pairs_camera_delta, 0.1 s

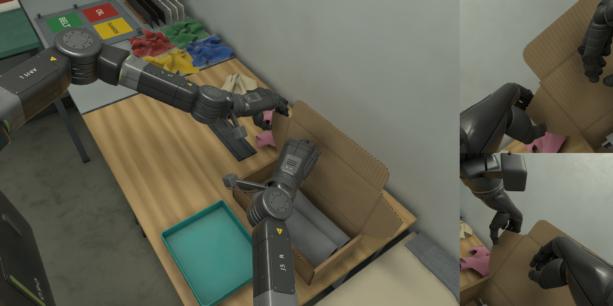R 159 6 851, 32 0 95, 33 -94 -11, 4, tips 15 37 125, 21 56 126, 4 56 125, -12 57 122, -27 59 110. L 123 -85 947, 43 41 81, -78 61 11, 30, tips 15 -24 124, 21 -69 126, 4 -69 125, -13 -70 122, -28 -71 109. Base. Camera 841, 0 -65 -76

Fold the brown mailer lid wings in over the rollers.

R: position x=+2 y=-9 z=+7 rotation rx=+0.6 ry=+0.1 rz=-0.4 grip=+1 thumb thumb_x=+0 thumb_y=-1 thumb_z=+0 middle middle_x=+0 middle_y=+0 middle_z=+1 ring ring_x=+0 ring_y=+0 ring_z=+0 little little_x=+0 little_y=+0 little_z=+0 | L: position x=-5 y=+0 z=+1 rotation rx=-1.1 ry=-1.2 rz=+1.0 grip=-1 thumb thumb_x=+0 thumb_y=+0 thumb_z=+0 index index_x=+0 index_y=+0 index_z=+0 middle middle_x=+0 middle_y=+0 middle_z=+0 ring ring_x=+0 ring_y=+0 ring_z=+0 little little_x=+0 little_y=+0 little_z=+0 | base forward=+0 left=+0 turn_left=+0.0
